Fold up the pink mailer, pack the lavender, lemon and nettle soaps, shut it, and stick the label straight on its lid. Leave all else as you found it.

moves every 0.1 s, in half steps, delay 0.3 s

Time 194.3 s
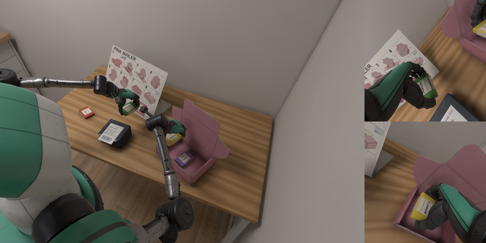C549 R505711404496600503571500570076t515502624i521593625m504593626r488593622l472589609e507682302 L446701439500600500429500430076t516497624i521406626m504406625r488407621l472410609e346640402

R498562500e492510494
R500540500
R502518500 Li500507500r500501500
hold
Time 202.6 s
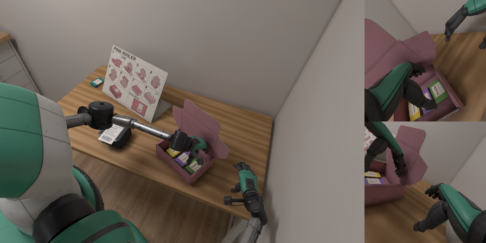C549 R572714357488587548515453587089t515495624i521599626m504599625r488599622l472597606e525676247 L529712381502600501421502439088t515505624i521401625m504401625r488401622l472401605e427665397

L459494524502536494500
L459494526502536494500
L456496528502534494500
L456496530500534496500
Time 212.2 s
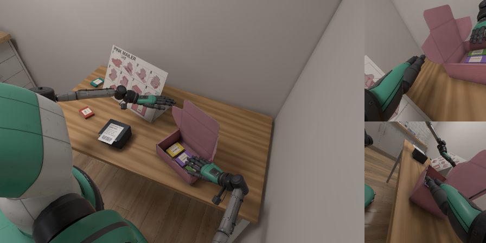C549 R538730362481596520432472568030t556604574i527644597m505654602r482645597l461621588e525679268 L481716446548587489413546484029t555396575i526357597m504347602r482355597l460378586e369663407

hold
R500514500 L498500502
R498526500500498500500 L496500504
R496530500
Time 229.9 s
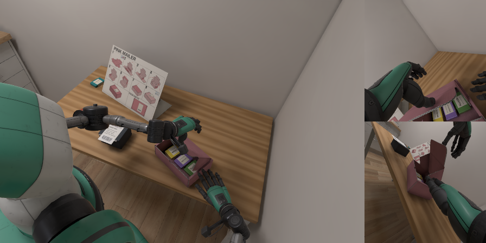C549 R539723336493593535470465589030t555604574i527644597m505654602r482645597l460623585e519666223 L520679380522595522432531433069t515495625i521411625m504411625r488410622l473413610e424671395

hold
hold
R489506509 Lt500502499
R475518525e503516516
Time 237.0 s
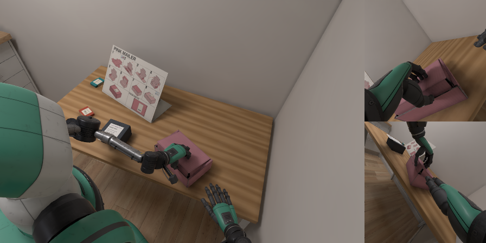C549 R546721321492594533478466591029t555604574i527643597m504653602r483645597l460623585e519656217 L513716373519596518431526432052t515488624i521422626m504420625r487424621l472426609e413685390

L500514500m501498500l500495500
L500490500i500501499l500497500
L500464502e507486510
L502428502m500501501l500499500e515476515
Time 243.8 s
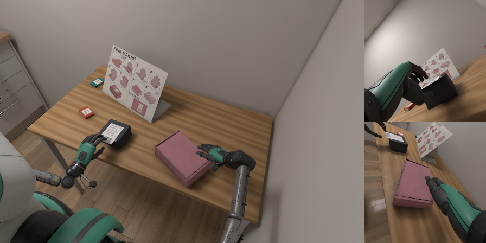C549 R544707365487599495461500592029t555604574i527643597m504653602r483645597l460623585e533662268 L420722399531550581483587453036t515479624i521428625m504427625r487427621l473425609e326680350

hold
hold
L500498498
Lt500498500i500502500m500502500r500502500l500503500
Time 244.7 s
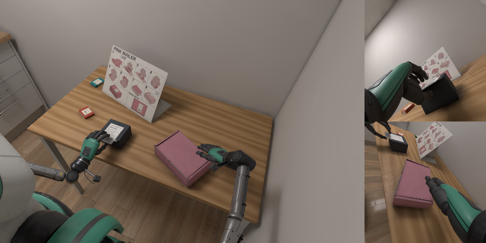C549 R544707365487599495461500592029t555604574i527643597m504653602r483645597l460623585e533662268 L422722403531550581483587453030t515476624i521431625m504430625r487431621l472429609e327680351

Lt500496500i500505500m500504500r500505500l500505500
Li500505500m500504500r500505500l500505500
Lt500496500i500505500m500504500r500505500l500505500
Lt500496500i500505500m500504500r500505500l500505500
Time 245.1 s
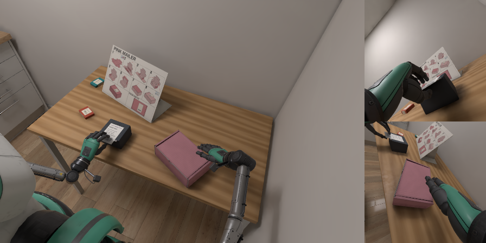C549 R544707365487599495461500592029t555604574i527643597m504653602r483645597l460623585e533662268 L422722403531550581483587453021t515472624i521436625m504435625r487437621l472435609e327680351

Lt500496500i500505500m500504500r500505500l500505500
Lt500496500i500505500m500504500r500505500l500505500
Lt500496500i500505500m500504500r500505500l500505500
Lt500496500i500505500m500504500
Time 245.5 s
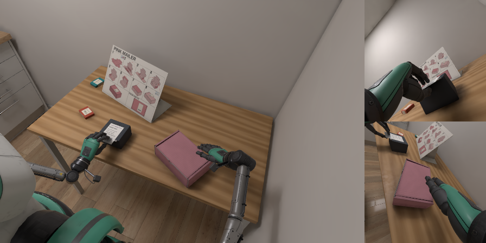C549 R544707365487599495461500592029t555604574i527643597m504653602r483645597l460623585e533662268 L422722403531550581483587453011t515467624i521443625m504440625r487444622l472442609e327680351

Lt500496500i500504500m500504500
Lt499500500i500501499m500505500
Lt500499500i500503499m499500500r500502500l501502500
Lt500493498i499506498m500500499r500504500l501504500
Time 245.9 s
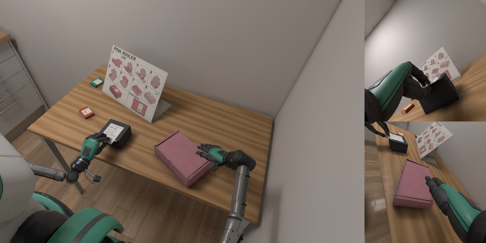C549 R544707365487599495461500592029t555604574i527643597m504653602r483645597l460623585e533662268 L422722403531550581483587453003t515464625i521447626m504445625r487448622l472447609e327680351

Lt501487496i499508498m500500499
Lt501484494i499509496m500502498r501503499l500502500
Lm500502499r501505498
Lt501486495i499510496m500503499l500501500
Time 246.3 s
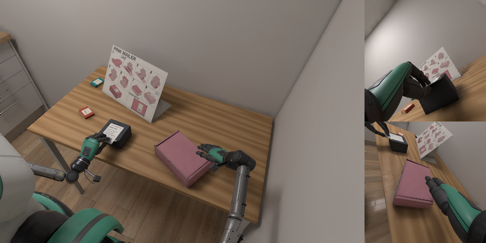C549 R544707365487599495461500592029t555604574i527643597m504653602r483645597l460623585e533662268 L422722403531550581483587453001t515463624i521448626m504446625r487449623l473450609e327680351

Lt501487496
hold
Lr502506498
hold
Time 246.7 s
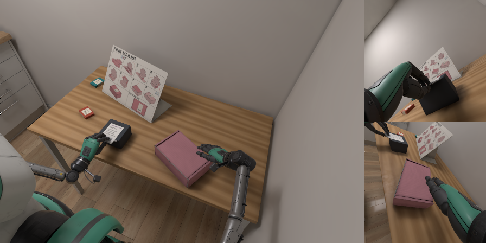C549 R544707365487599495461500592029t555604574i527643597m504653602r483645597l460623585e533662268 L422721403531549581482587454000t515461624i521448626m504448624r486449623l472451609e327680351

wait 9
L500500500m500501500r501506497
L500496500
L500490500
L498482500
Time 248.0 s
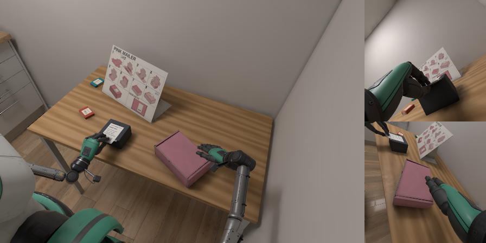C549 R544707365487599495461500592029t555604574i527643597m504653602r483645597l460623585e533662268 L422721403531549581482587454000t515461624i520449626m504448624r487450623l473451609e327680351

L498476500500500500500
L498472498e494486508
L498464494
L497454490m500502499r500502499
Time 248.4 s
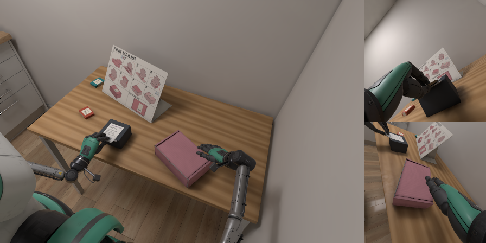C549 R544707365487599495461500592029t555604574i527643597m504653602r483645597l460623585e533662268 L422719403531550581482587453000t515460624i520449626m504448625r488452622l473451609e326679351

L493448484m500503499r500499500
L491448479
L489450475
L489452475
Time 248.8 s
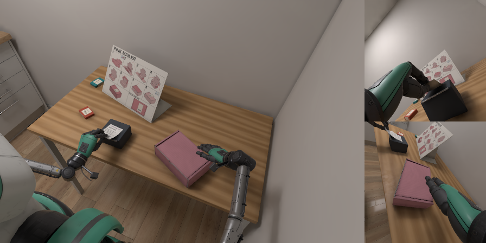C549 R544707365487599495461500592029t555604574i527643597m504653602r483645597l460623585e533662268 L421710401531550581482587453000t515459624i520449626m504447625r488455620l473451609e323675352

L489452473
L491456475e484480501
L495472486t502489496m501504498r500499500
L498490496
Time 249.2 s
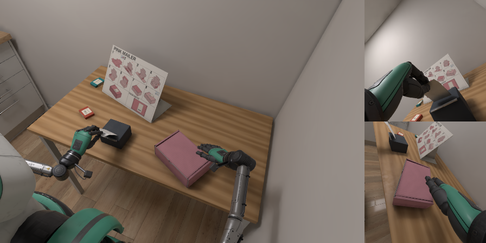C549 R544707365487599495461500592029t555604574i527643597m504653602r483645597l460623585e533662268 L419700396531550581482587453000t515459624i520449626m504447625r488453620l473451609e318671351

hold
hold
hold
hold
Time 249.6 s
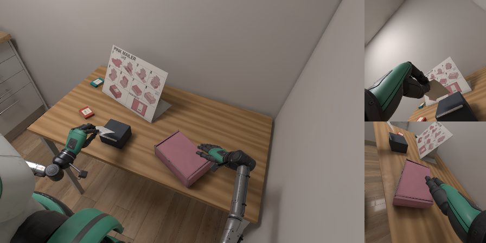C549 R544707365487599495461500592029t555604574i527643597m504653602r483645597l460623585e533662268 L418695394531550581482587453000t515459624i520449626m504447625r488453620l473451609e317670351

L542490492494508502500
L587482485490514505500
L609480482490516505500e574530534
L611486482488516505500e580526532
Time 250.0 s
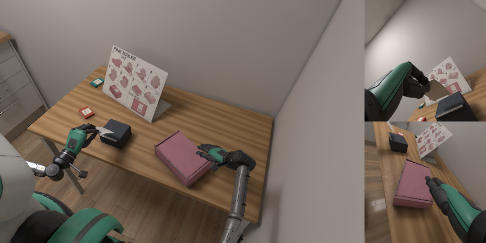C549 R544707365487599495461500592029t555604574i527643597m504653602r483645597l460623585e533662268 L419695394531550581482586453000t515459624i520449626m504447625r488453620l473451609e319670352

R500500500 L609488484488516505500e583522529
L607490486490516505500e585518525
L607490488490516505500e589514523
L609490490490516505500e591508519
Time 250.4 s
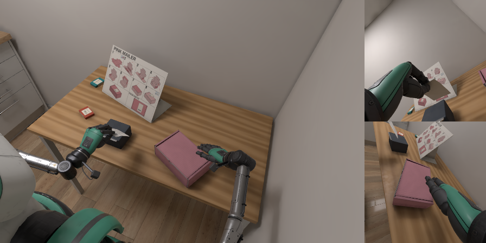C549 R544707365487599495461500592029t555604574i527643597m504653602r483645597l460623585e533661268 L442692390538558572473581448000t515459624i520449626m504447625r488452620l473451609e336676358

L611490492490514505500e591502515
L610492494492514506500e592496511
L610494496492514506500e592492507
L610496498492514506500i500508497m500505497r500499500e592488501
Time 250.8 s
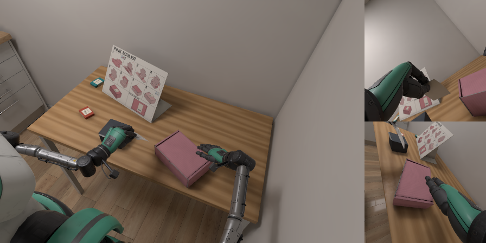C549 R544707365487599495461500592029t555604574i527643597m504653602r483645597l460623585e533662268 L466690387543565563464576446000t515459624i520449626m504447625r488452620l473451609e355679363

L610502500492512506500e590486495
L608510502494512506500e591484489
L606522504494512506500e589486481
L598526505494510504500e584486475
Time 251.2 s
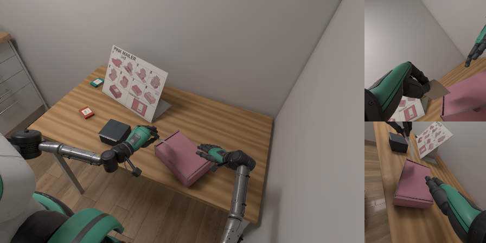C549 R544707365487599495461500592029t555604574i527643597m504653602r483645597l460623585e533661268 L490689386545570555455571445000t515459624i521449626m504448625r488452620l473451609e376676363

L560520503e553490481
L520508501
hold
hold
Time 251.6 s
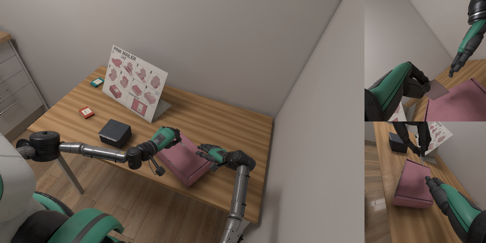C549 R544707365487599495461500592029t555604574i527643597m504653602r483645597l460623585e533662268 L512694387546574548449567446000t515459624i521449626m504448624r488452621l473451609e392673359

hold
hold
L502500502
hold
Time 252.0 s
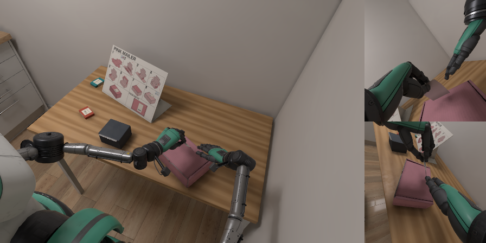C549 R544707365487599495461500592029t555604574i527643597m504653602r483645597l460623585e533662268 L512694387547574548449567446000t515459624i521449626m504448624r488452621l473451609e392673358

hold
hold
L500518500
L500534500
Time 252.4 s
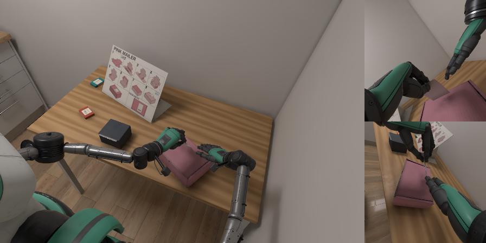C549 R544707365487599495461500592029t555604574i527643597m504653602r483645597l460623585e533662268 L513695387547574548449567446000t515459624i521449626m504448624r488452621l473451609e392673358

L500542500e502506494
R496500502 L500538498e502502498
R477506515 L496528496502500498500t501487495i499509496m500502499r500499500
R456512528 L490518491
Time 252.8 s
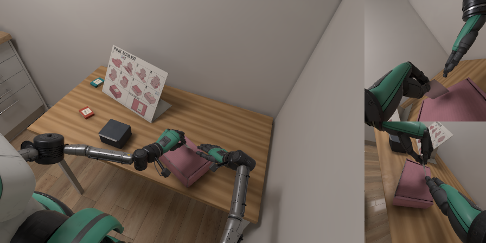C549 R544707365487599495461500592029t555604574i527643597m504653602r483645597l460623585e533662268 L512700387547574548449567446000t516460624i521449626m504448624r488452621l473451609e392675357

R446512533 L488512493502500498500i499509497
R446512531 L488512493502500496500
R463510522 L490514491504500496500
R479506513 L490514491504500496500
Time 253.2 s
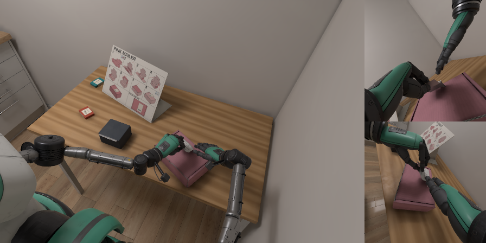C549 R538709369487599495461500592029t555604574i527643597m504653602r483645597l460623585e532664271 L511705386547573549450568447000t516460624i522450625m504448624r488451621l473451609e391676357

L494508494
L498502498
R500498500
hold
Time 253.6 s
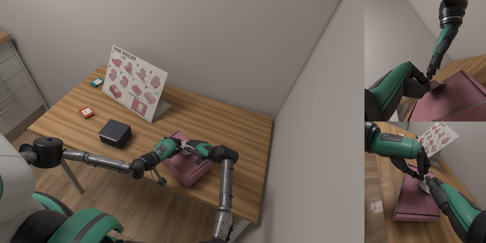C549 R531711373487599495461500592029t555604574i527643597m504653602r483645597l460623585e531666273 L509708384549571551451571449000t516460624i522450625m504448624r488450621l473451609e389679356

hold
hold
hold
L500498500
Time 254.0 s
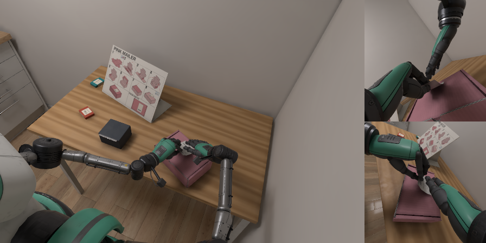C549 R531711373487599495461500592029t555604574i527643597m504653602r483645597l460623585e531666273 L509708384549571551451571449000t515460624i522450625m504448624r488450621l473451609e389679356

hold
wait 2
R500528498500502500500
R500554496
R500552496
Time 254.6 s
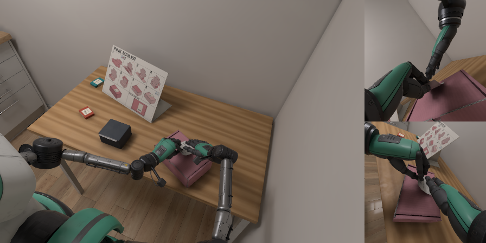C549 R531711373487599495461500592029t555604574i527643597m504653602r483645597l460623585e531666273 L509708384549571551451571449000t515460624i522450625m504448624r488450621l473451609e389679356

R500532498
R500522500
R498520500
R500520500
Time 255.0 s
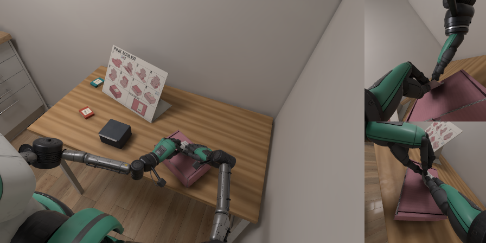C549 R531720372487599495462500592029t555604574i527643597m504653602r483645597l460623585e529669273 L509708384549571551451571449000t515460624i522450625m504448624r488450621l473451609e389679356

R500522498m499498503
R498520498m499497504
Rt499500500m498496505r499498502
Rt499500501i499500501m498495506r498497503
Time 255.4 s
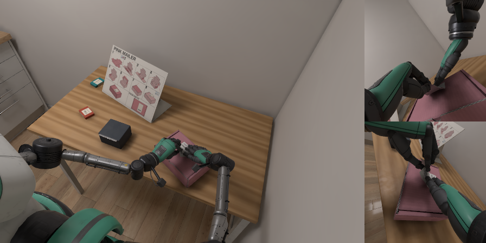C549 R531723373487599497462498592031t555604574i527643596m506656598r483646596l460623585e529670272 L509707384549571551452571449000t516460624i522450626m504448624r488451621l473451609e389679356

Rt499500501m498494507
Rt499500501i499499502 Lt501490497i499506498
Rt500500501i500499501m498494507r498498503 Lt500497499i499502499m500501500
Ri500499500m498493508r498497504 Lt500501500i500499500m500499500
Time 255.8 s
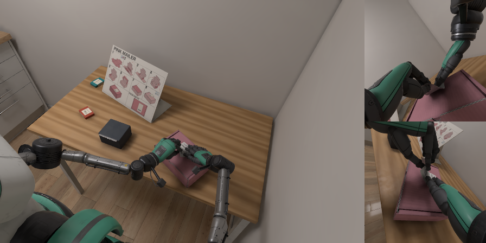C549 R531724373487599499462496592031t555604574i527645596m505656598r483646595l460623585e528670272 L509708384549571551452571449000t515460624i522450625m504448624r488451621l473451609e389679356

Rt501499500i500500499 Lt500501500m500498500r500498500l500498500
Rt502499500i500499502m497492509r498497504 Lt500501500i501497501m500497500r500497500l500497500
R500514498i500499501r498497504 Lt500501499i501494501m500497500r500496500l500496500
Rt500501500m497491509 Lt501505500i500495500m500494501r500493500l500494500
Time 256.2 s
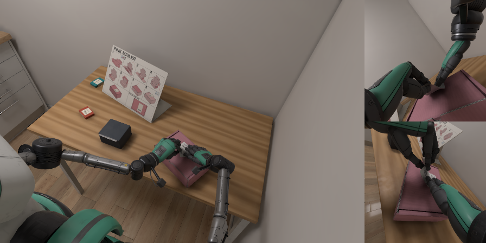C549 R531724373487599499462495592030t554604575i527644596m505656599r483646596l460623585e528670272 L509707384549571551452571449000t515463624i521451625m504448624r488450621l473451609e389679356

Rt500501500i500497503r498496504 Lt500511500i500484501m500490501r500488501l499487500
Ri500501498m497491509r498496504 Lt500511500i499488500l500490500
Rt501500500 Lt500508499i500489499r500493501l500493500
Rt501500500i501503496m497491509r498497503 Lt500504499i500495499l500494500
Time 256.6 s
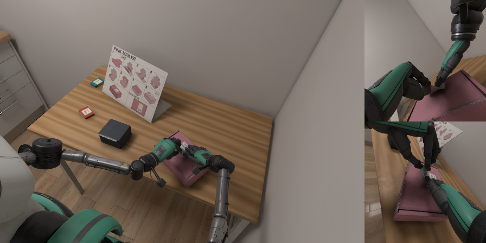C549 R531723373487599500462495592029t556604575i526642599m505654600r483645597l460623585e528670272 L509708384549571551452571449007t515467625i521450626m504442625r488444620l473445609e389679356

Ri501503495 Ll500496500
Ri501503495m497491510
Ri500502495 Lt500499500
Rt501500500i500502495 Lt500498500
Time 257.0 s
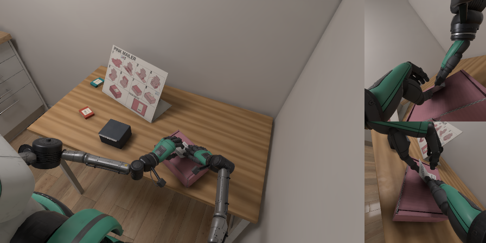C549 R531723373487599500462495592029t556604574i527642599m505654601r482645598l460623585e528670272 L509708384550571551452571449027t515478624i521436625m504436625r488435622l472434609e389679356

Ri500501498r499498502 Lt500497500
Ri500500501 Lt500497500
Rt501500500i500498503 Lt500497500
Rt499500500i500499502 Lt500497500
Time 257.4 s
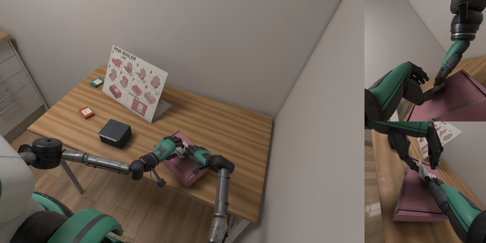C549 R531723373487599500462495592030t557604574i527644595m504654601r482645598l460623585e528670272 L509707384550571551452571449027t515477624i521435625m504436625r488435622l472433609e389679356

Rm497490510
Rt497501500 L502502502
Rt500501500 Lt500499500
Rt499500500m497489510r499497503 Lt500498500
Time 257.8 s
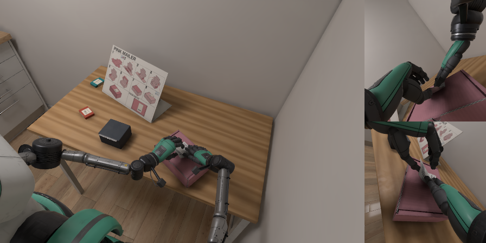C549 R531723373487599500462495592031t557603574i527643597m504654601r482645597l460623585e528670272 L509707384550571551452571449023t515474624i521435625m504436625r488435622l472433609e389679356

Rt501500500m497489511
hold
Rr499497504 L490500497
L468496490
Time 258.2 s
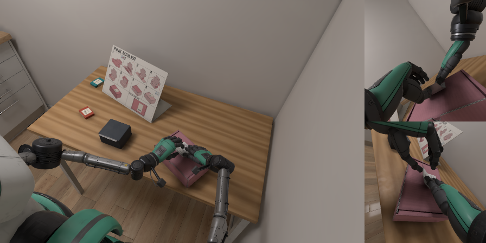C549 R531723373487599500462495592030t557603574i527644597m504654601r482645597l460623585e528670272 L509708384550571551452571449021t516472624i521435625m504436625r488435622l472433609e389679356

Rt501500500r499498503 L448492497
Rt499500500 L435486516e434494528
Rt501500500m497489511r499498502 L442488535498510506500e432476538
Rt499500500r499497503 L464496542495524512500e440462541
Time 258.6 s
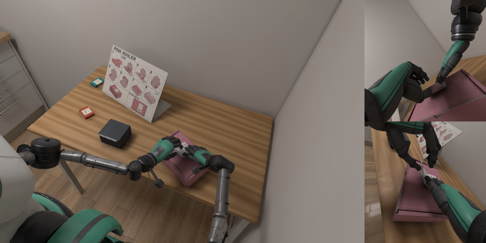C549 R531723373487599500462495592030t557604574i527644597m504654601r482645598l460623585e528670272 L505707382550571551452571449021t516471624i521435625m504436625r488435622l472433609e383680358

L484502543493532516500
Rt499500500m497489511 L498508536491536518500
Rr499498502 L506510530491536518500
L508512529491536518500
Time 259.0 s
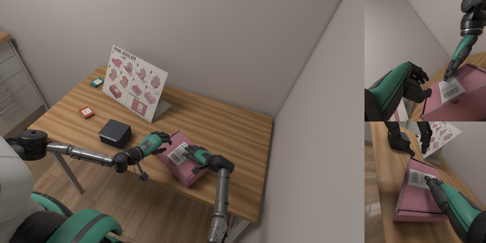C549 R531723373487599500462495592030t556604574i527644597m504654602r482645598l460623585e528670272 L494705389551574544442567453021t516471624i521435625m504436625r488435622l472433609e371673366

L508512529491536518500
L508512531491534518500
L508516529491534518500
L508520529491536518500
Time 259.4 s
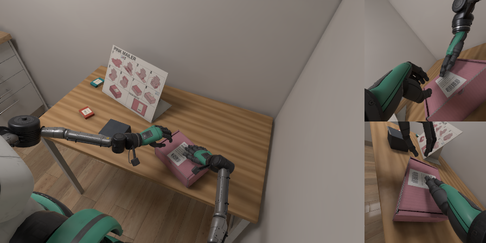C549 R531723373487599500462495592030t556604574i527644597m504654602r482645598l460623585e528670272 L495707394550583525424556467021t516471624i521435625m504436625r488435622l472433609e370660372

L507526526493528514500
Rm497488511 L503532516498514508500
L502538504498506504500
L500530502
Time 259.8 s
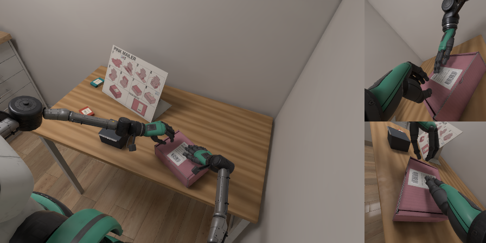C549 R531723373487599500462495592030t556604574i527644597m504654602r482645598l460623585e528670272 L496711400544589508412545485021t516471624i521435625m504436625r488435622l472433609e382642374

Rr500498502 L502524502
Rm497488512 L502524500
L504524498t499503501
L506522500t499506502
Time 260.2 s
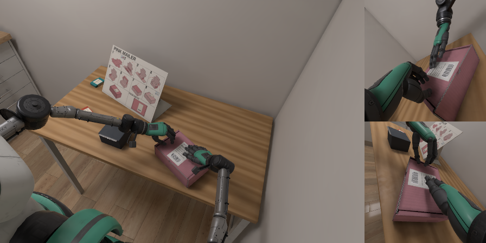C549 R531723373487599500462495592030t556604574i527644597m504653602r482644598l460623585e528670272 L495717401542590505410543488019t516469623i521435625m504436625r488435622l472433609e385644373

Rm499488512 Lt499509503
Lt498511503
Lt498513504
R496516492490500495500r501499502 Lt498514504
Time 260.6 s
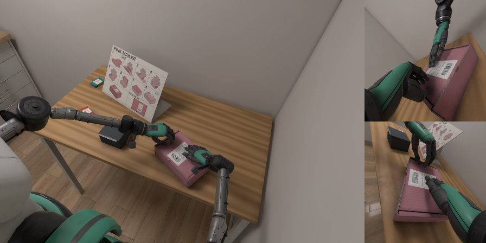C549 R531723373487599500462495592030t556604574i527644597m503654602r481645597l460623585e528670272 L495718401542590505410543488013t516464622i521435625m504436625r488435622l472433609e385645372

R487512485493500488500 Lt498516504
R479510477495500488500m500488512r502498502 Lt498517503
R474512471494498492500r502499501 Lt498518503
R472512470m503488511 Lt497519503
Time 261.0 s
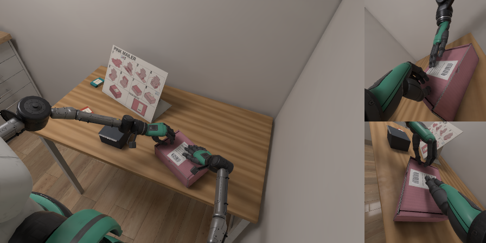C549 R530723372491600500463496593030t556604574i527644597m500654601r482645598l460623585e529669270 L496717401542590505410543488014t516465623i521435625m504436625r488435622l472433609e385645372

R472512470 Lt497520503
R471512472492498498500r499501499 Lt498520503
R469514472m505490510e507482476 Lt498521503
R470514470 Lt497522503
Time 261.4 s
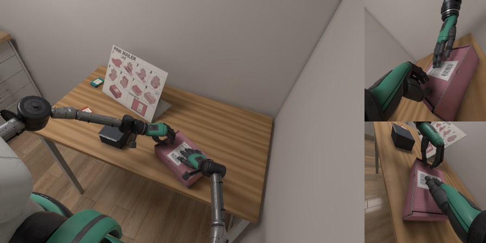C549 R524723367494600501463496593029t556604574i527643597m499652603r484644599l460623585e531667262 L496717401542590505410543488016t516466623i521435625m504436625r488435622l472433609e385644372

R472512470m506490509 Lt497523503
R472512470494498498500m507491509 Lt497523503
R470512470m507491509 Lt497524502
R475512477m508491509 Lt497524502
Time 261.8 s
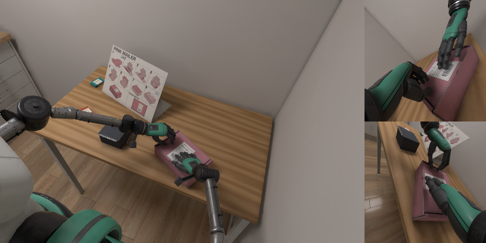C549 R518723361495600502463497593029t556604574i527643597m499652603r483645597l460623585e532663257 L496717401542590505410543488017t516467624i521435625m504436625r488435622l472433609e385644372

Rm508492508 Lt497525502
R496510496 Lt497525502
R498510498492496500500m507493507 L498526500t497526502
hold
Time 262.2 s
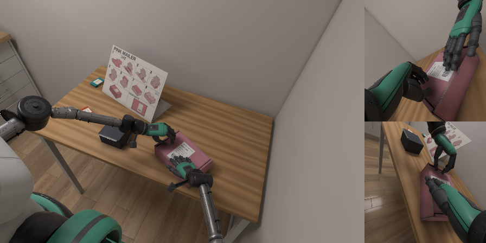C549 R514723357496600502463496593029t556604574i527643597m503652604r483645597l460623585e533659253 L496717401543590505410543488018t515468624i521435625m504436625r488435622l472433609e385644372

Rm506493507 Lt497526502
R498496500 L498510500t498534500i500494500m500493500r500494500l500494500
R498472500m505493507 L498480500t498542498i500488500m500488500r500490500l500488500
R500452492494498498500m503495505 L484454505t500546495i500484500m500485500r500486500l500484500
